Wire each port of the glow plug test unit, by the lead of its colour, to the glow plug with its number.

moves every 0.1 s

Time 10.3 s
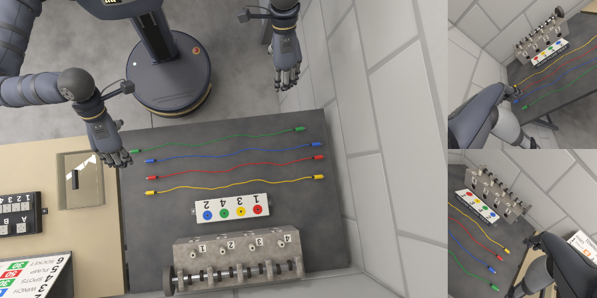C583 R430693278500600500523500403096t515488623i521606624m504606625r487607622l472604602e349675311 L537697333500600500478500597096t515512623i521394624m504394625r487393622l472396602e553692421

hold
Rm500498500
Ri498500500m500481499r500489501l500498501
Ri496500500m500456485r500458494l502476507
Ri495500500m502445462r502437467l506446496
Rm502458456r503449447l507439468
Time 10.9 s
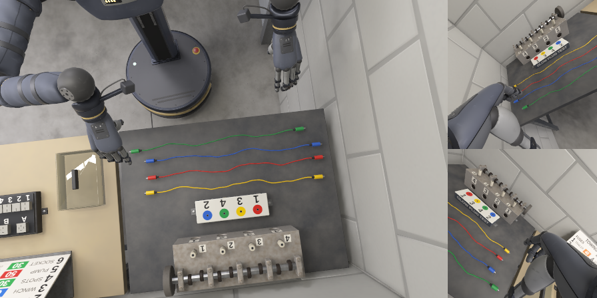C583 R430693278500600500522500403077t515488623i517605624m505553600r488551603l476563606e349675311 L537697333500600500478500597096t515512623i521394624m504394625r487393622l472396602e553692421

Ri498500500m502482468r502476456l505460455
Rr501496479l501489465
Rm500499494l500501483
Rm500500496r500500498l500501494
Rr500501496l501500496 Lm500502500
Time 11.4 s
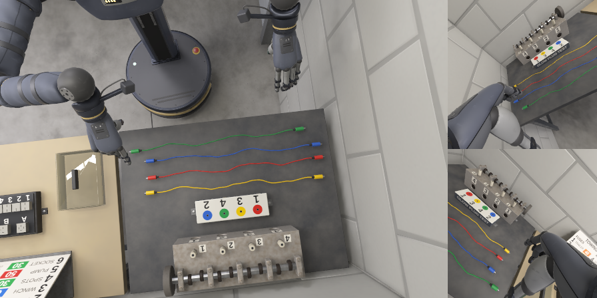C583 R430693278500600500522500403072t515488623i516605624m506544575r490540570l478539561e349675311 L537697333500600500478500597096t515512623i521394624m504394625r487393622l472396602e553692421

Li498500500m500519499r500511501l500502501
Rr500500498 Li496500500m500544485r500542494l502524507
Rr500500499 Li495500500m501555462r502564467l506554496
Lm502542456r503552448l507561468
Li498500500m502518468r502524456l504538454
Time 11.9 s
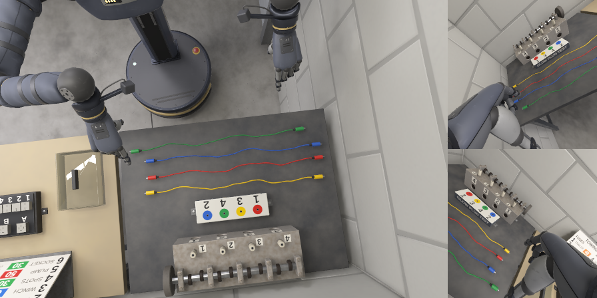C583 R430693278500600500522500403072t515488623i516605624m506544575r490540567l479539559e349675311 L537697333500600500478500597072t515512623i516396624m505455585r490460581l478458587e553692421

Lm501504487l502512463
Lm501501494r500500495l500500483
Lm500500496r500499495l501500494
R500498500 L500498500r500499496
R500492500e500493500 L500492500m500500498e500493500
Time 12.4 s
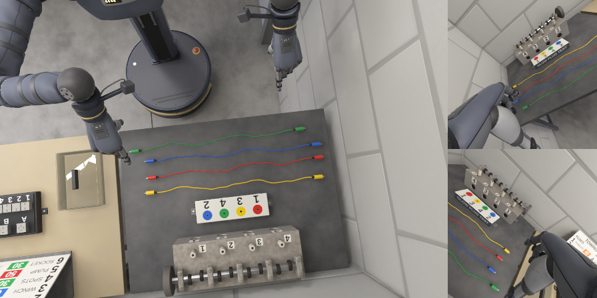C583 R430693278500600500522500403072t515488623i516605624m506544575r490540566l479539559e349675311 L537696333500600500478500597072t515512623i516395624m506456575r490460567l479461560e553692420

R500485500e500485500 L500485500e500484501
R500479501e500479500 L499479500e500479500
R499475501e500476500 L499475501e500478498
R499472500e501474500 L500472500e500477497
R500476500e500477500 L500476500e500477499
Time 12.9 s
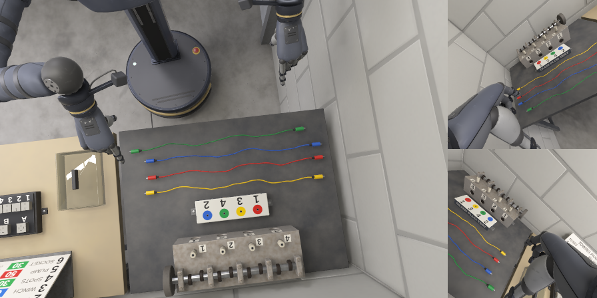C583 R429679278500600500522500403072t515488623i516605624m506544575r490540566l479539559e349663311 L537683333500600500478500597072t515512623i516395624m506456574r490460567l479461559e553681420

R500479500e500478500 L500479500e500478500
R500479500e500479500 L500478500e500479500
R500478500e500479500 L500478500e500478500
R500478500e500478500 L499479500e500478501
R500479500e500478500 L499479500e500478501
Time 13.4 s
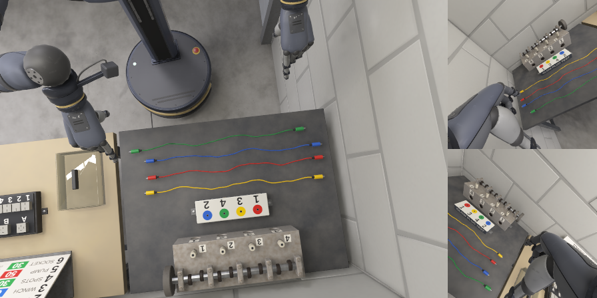C583 R430669278500600500522500403072t515488623i516605624m506544575r490540566l479539559e349651311 L537672333500600500478500597072t515512623i516395624m506456574r490460567l479461559e553669420

R500481500e499480500 L500481500e500479502
R500486500e499483500 L500486500e500481504
R500492500 L500492500e500489503
L500497500
R499500500
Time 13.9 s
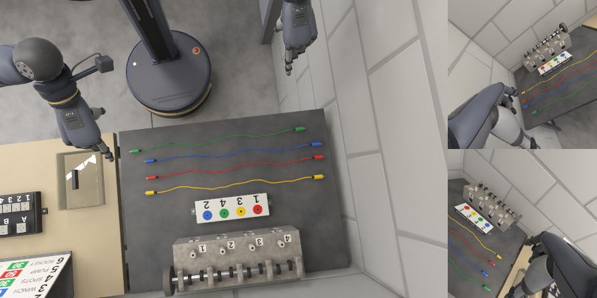C583 R430663278500600500523500403072t515488623i516605624m506544575r490540566l479539559e349644311 L537666333500600500478500597072t515512623i516395624m506456574r490460567l479461559e553661421

hold
hold
hold
B504500503
B514500511
B527501523
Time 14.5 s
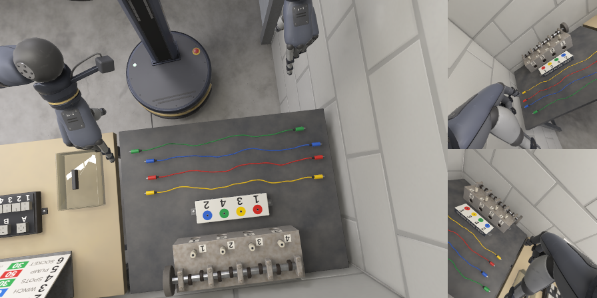C583 R431662277500600500524500403072t515488623i516605624m506544575r490540566l479539559e351644307 L538666333500600500476500597072t515512623i516395624m506456574r490460567l479461559e554661420

R503502495 L503502496 B539501534
R505503494 B549502540
B556502545
R502501499 B559503548
B559503549
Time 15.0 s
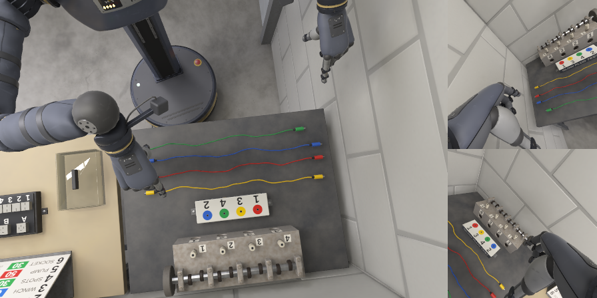C583 R464663254500600500539500408072t515488623i516605624m506544575r490540566l479539559e378644273 L560666327500600500461500592072t515512623i516395624m506456574r490460567l479461559e561661417

B555502545
B548502538
B539501532
B528501523
B514500511
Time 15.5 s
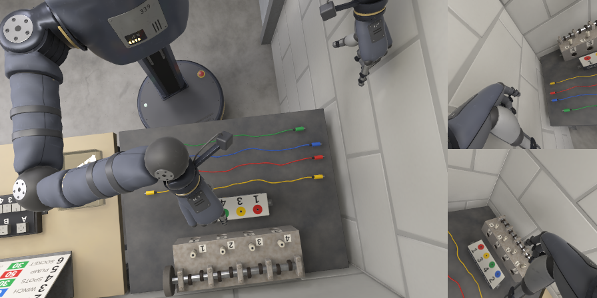C583 R494663239500600500551501414072t515488623i516605624m506544575r490540566l479539559e407644246 L580667324500600500449499586072t515512623i516394624m506456574r490460567l479461559e567661414

R495497503 L496498503
L495497503
hold
hold
hold
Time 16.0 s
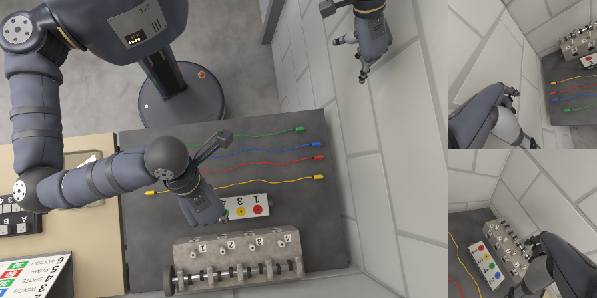C583 R494662239500600500552500414072t515488623i516605624m506544575r490540566l479539559e407644245 L579666325500600500449500586072t515512623i516395624m506456574r490460567l479461559e567661413

hold
hold
hold
hold
R502502501501500499500
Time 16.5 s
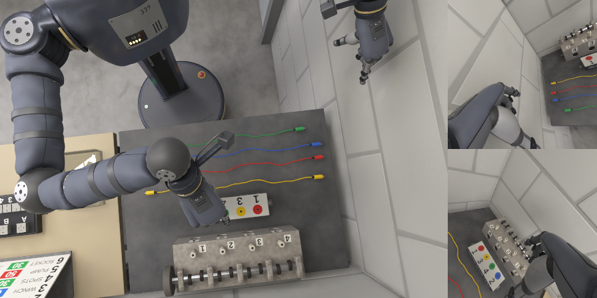C583 R494662239500600500552500414072t515488623i516605624m506544575r490540566l479539559e407644245 L579666325500600500448500586072t515512623i516395624m506456574r490460567l479461559e567661413

R507505504504500497500
R512509509507500493500
R517512514511501490500e501513500
R521514519516502487500e500514500
R526516523520502484500e500522501
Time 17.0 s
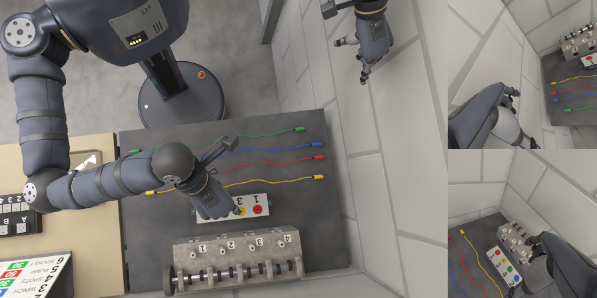C583 R502668246515597517551507414072t515488623i516605624m506544575r490540566l479539559e408649245 L579666325500600500448500586072t515512623i516395624m506456574r490460567l479461559e567661413

R529515528525504481500e501527502
R531513532530506480500e502531504
R531509534535508479500e500533505
R529503534540510478500e499535507
R527496531545512478500e498539510
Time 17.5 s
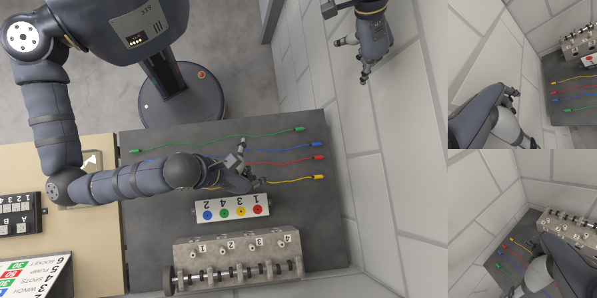C583 R519672263548566558549535420072t515488623i516605624m506544575r490540566l479539559e409666248 L579666325500600500448500586072t515512623i516395624m506456574r490460567l479461559e567661413

R524491525550513479500e498541513
R519487516555514480500e496543516
R514485504559515482500e494544519
R508486492562515483500e493543522
R501491479565515484500e491543525
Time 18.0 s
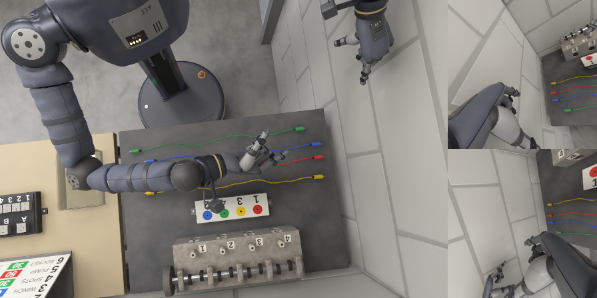C583 R531661271575463554556580478072t515488623i516605624m506544575r490540566l479539559e407689257 L579666325500600500448500586072t515512623i516395624m506456574r490460567l479461559e567661413

R494500467567515485500e490542528
R488511458567515485500e488539531
R481522452565515484500
R474535450563516483500
R469547452561516483500e486530534
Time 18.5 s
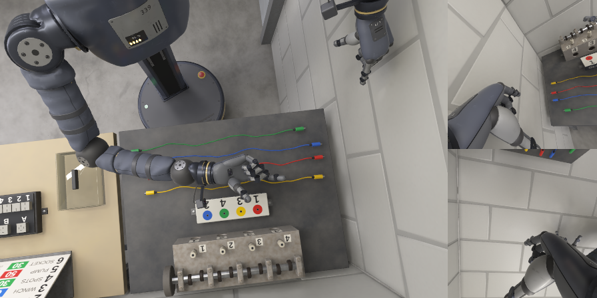C583 R523669244559433455580541544072t515488623i516605624m506544575r490540566l479539559e400710274 L579666325500600500448500586072t515512623i516395624m506456574r490460567l479461559e567661414

R465555457557516483500e486526534
R462561464552517482500e487522534
R460564472547517483500e487519533
R459563481542517484500e488516531
R461560488536517486500e489513528
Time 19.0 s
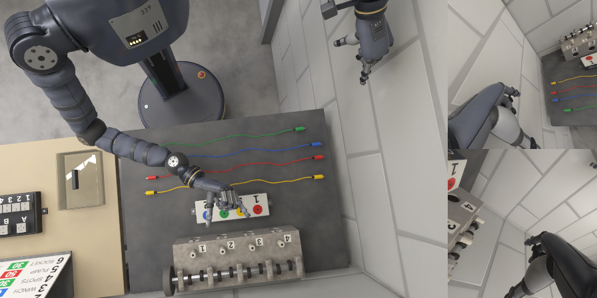C583 R500705223522496403594473523072t515488623i516605624m506544575r490540566l479539559e392722292 L579666325500600500448500586072t515512623i516395624m506456574r490460567l479461559e567661413

R464553494530517488500e491509524
R469546498525515490500e492507520
R474537501519512492500e494505517
R480528502514510494500e495504513
R487518502509507496500e498502508
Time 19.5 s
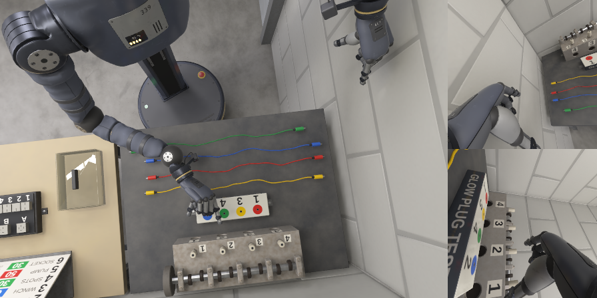C583 R483730222500537407587455483072t515488623i516605624m506544575r490540566l479539559e388725302 L579666325500600500448500586072t515512623i516395624m506456574r490460567l479461559e567661414

R494509501504503498500
hold
hold
R500499500500500501500
hold
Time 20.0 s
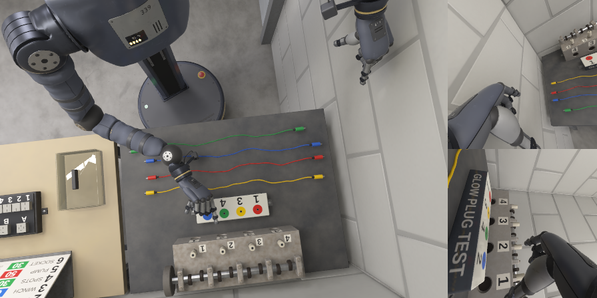C583 R482733222499540408586454478072t515488623i516605624m506544575r490540566l479539559e387726303 L579666325500600500448500586072t515512623i516395624m506456574r490460567l479461559e567661414

R496500502501503500500t500507502i500493502 L500507493501501498500t500493502i500507502
R489502505505509500500t500512501i500489501 L501523479502504494500t500488501i500511501
R483504506507513501500t500511501i500488501 L501535468503506491500t500489501i500512501
R481505507508514501500t500511500i500488500e506504512 L501539465503506489500t500489500i500512500
R480505507508515501500t500510500i500488500e504502505 L501539465503505489500t500490500i500512500
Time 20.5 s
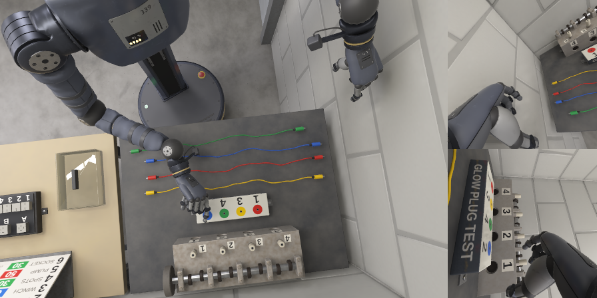C583 R474734225483549414581458460052t515501625i516591625m506544575r490540566l479539559e389727308 L581679313512599504455502589052t515499625i516408625m506456574r490460567l479461559e568669404

R480504507507515501500t500512500i500488500e503500500 L500538466503505489500t500488500i500512500
R480504507507515501500t500511500i500488500e503499497 L500538466503506489500t500489500i500512500
R481504507508515501500t500510500i500489500e503499496 L501538465503506489500t500490500i500511500
R481504507508514502500t500510500i500495500e504499495 L502538465503506489500t500490500i500505500
R480505507508514502500t500501500i500497500e504499494 L502539466503506489500t500499500i500503500
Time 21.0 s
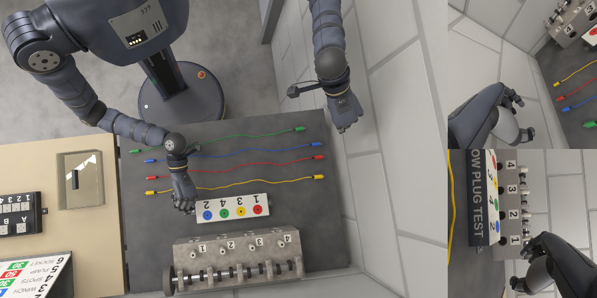C583 R463737229462559428569466436029t515515625i516575626m506544575r490540566l479539559e390727307 L582698296531595508465504593029t515485625i516425626m506456574r490460567l479461559e566682388

R480505507508515501500t501517497i502480496m500500498r500500498l500500499e504499493 L501539466503506489500t501483497i502519496m500500498r500500498l500499499
R480505507508515501500t500503500i499498500m500499500r500500499l500500501e504498492 L501539466503506489500t500497500i500502500m499500500r500500499l500499500
R480504506507515501500t501517496i501485496m500500498r500500498l500500499e504498491 L501539466503506489500t501483496i501515496m500500499r500500498l500500499
R480505506507515501500t499495501i498510502m500500501r500500501l500500501e504498493 L502539467503506489500t499505501i498491502m500500501r500500501l500500501
R480505506508515501500 L502539467502506489500
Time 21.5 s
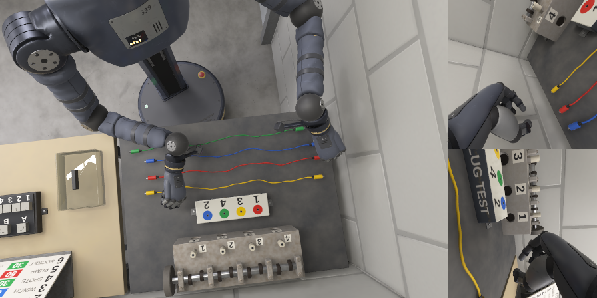C583 R450740234442567454546480413008t516530623i516562624m506544573r490540565l479539559e392726303 L584722275552585510477503597008t516470623i516438624m506456573r490460565l479461559e559692373

R480505506508514501500i499510502 L502539467502506489500r500500501
R479506507508514502500 L502538469503506490500i500496500
R479507506508515502500 L502536472503505491500
R480509505507515501500 L502533476502504493500
R482513505507513501500 L501531481501504494500
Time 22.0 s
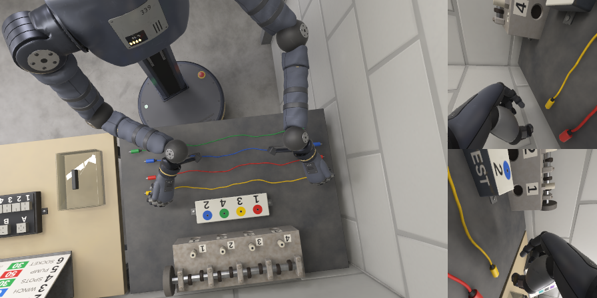C583 R438744238431570482520494402022t515521624i515572626m506544574r490540566l479539560e396727306 L585741258567574508488500599022t515479624i515428625m506456574r490460566l478461560e550698358

R486517505506510501500 L502529488500502496500
R491521503503506501500 L501528495500501498500
R496518501 L500522499
R499509500 L500511500
L501503501
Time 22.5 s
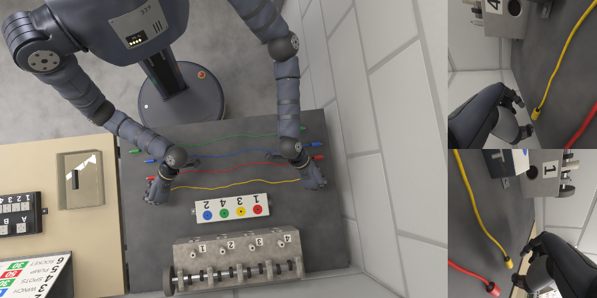C583 R434753240429570493510500401022t515521624i515572626m506544574r490540566l479539560e397727308 L586753255570571507490500600022t515479624i515427625m506456574r490460566l478461560e545701353

hold
hold
R500505500500501499500t501504499i500496499 L499505500t501498500
R501511500t501515497i501486497m500500498r500500498l500500498 L498510500t501487498i501511498m500500499r500500499l501500499
R501513500t500506499i500495499m500500499r500500499l501500500 L497512500t500496500i499503500m500500501r500500499l501500500
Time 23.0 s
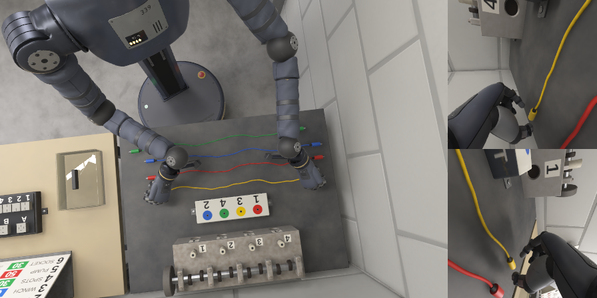C583 R434756240430571494509500400015t515526624i516567625m506544574r490540566l478539559e397727308 L585756255570571507490500600018t515475624i516430625m506456574r490460566l479461559e544702353

R500511500t501516496i502486496m500500498r500500498l500500498 L498511499t501490498i501509498m500500499l500500499
R500510500t500494502i499505502m500500501r500500501l500500501 L500510500t502480493i503520493m500500497r500500497l500500498
R500510500i499506502l500500501 L500509501t500504501i500498501m500500501r500500501l500500501
Rt500489502i498509502 Lm500500502r500500501
Rt500494501i499506501 L500504501t500512503i498490503m500500502
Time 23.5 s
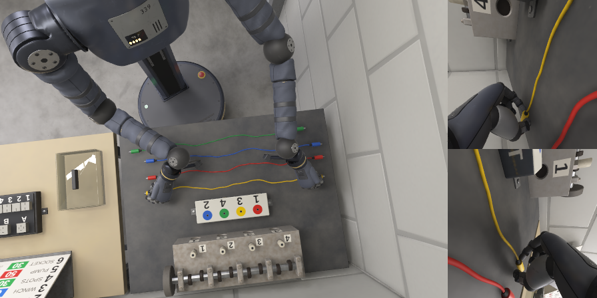C583 R434760240430571493509500400012t514527624i515565625m506544574r490540566l479539560e397727309 L585760255571571507490500600009t515470624i516437624m506457574r490460566l479461559e542703352

Ri499506501 Lt500507501i498492502
Ri500506501 L500504499t501505500i499493501
Rt502498500
R499503499i500506501 L500503500
Rt502504500i500499501 Lt501496500i500504500
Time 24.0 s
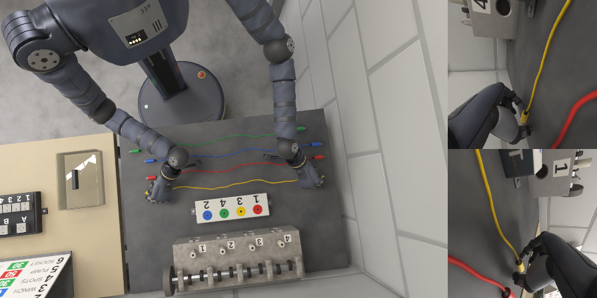C583 R434760240430571493509499400016t514524624i515567625m506544574r490540566l479539560e397727309 L585760255571570506490500600019t514477624i514430626m506457574r490460566l479461560e542703352

Ri500497500 Li501506500
R500502499t501505500i500496500 L500502499t501495500i501507499
R499502499t501505500i500495500 Lt501495500i501509499
Rt501505500 Lt501496500
Rt501504500i501494500 L500502501t501496500i501506500
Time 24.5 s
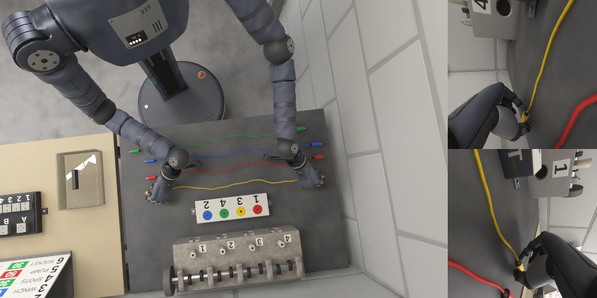C583 R435760240430571493509499400009t514530624i515564626m506544574r490540566l479539560e397727309 L585760254571571506491501600009t514471624i515436626m506457574r490460566l479461560e542703352

Rt501504500i501493500 Lt501496500i501507500
Rt501505500i501492499 Lt501496500i501507500
Ri501491499 Lt500496500i501509499
Rt500504500i501490499 Lt500496500i501510499
Rt500502499i501493498 Lt500498499i501507498
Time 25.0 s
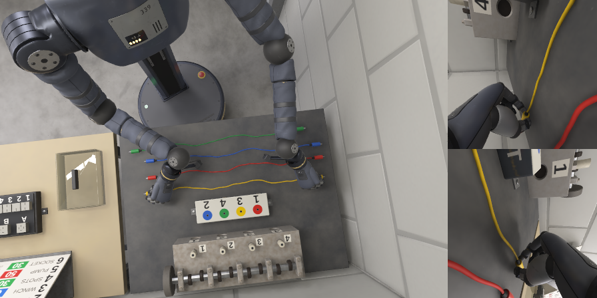C583 R435760240430571493509499400003t515534625i515561627m506544574r490540566l479539560e397727309 L585760254571571506491501600004t515467625i515441627m506457574r490460566l479461560e542703352

Rt501508497i502489496m500500499r500500499l500500499 Lt501493498i502512496m500500499r500500499l500500498
R500501501501500499500t502513495i503484493m500500497r500500497l501500497 L500501501t502487496i503516494m500500497r500500497
R504491500501501496500t502514495i503482493 L497490497499499504500t503483495i503514494l501500497
R510479498500502493500i503483494m500500497r500500497l501501497e505499495 L492479493498497508500m500500497r500500497
R518475496498503488500t501510497i502489497m500500497r500500497l501500497e510498494 L487474487496496511500t502487496i501508496m500500497r500500497l501499497
